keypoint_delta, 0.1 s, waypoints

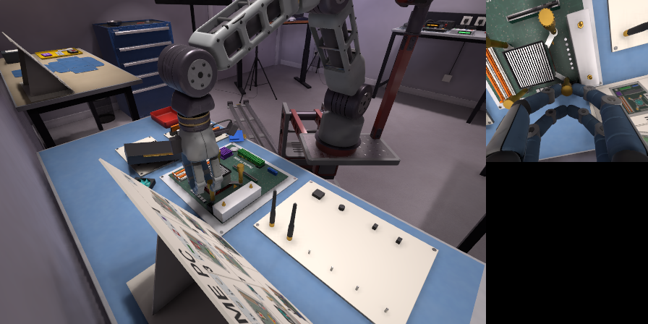R -93 361 413, 0 100 -1, 51 -1 -86, 11, tips 18 -13 146, 18 14 146, -18 6 143, -18 -6 143. Base. Camera 439, 0 59 81, 100 1 0

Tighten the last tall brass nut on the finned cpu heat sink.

R499500516523499490477500507t500513494i500482492m500490495r500510495 B500500500
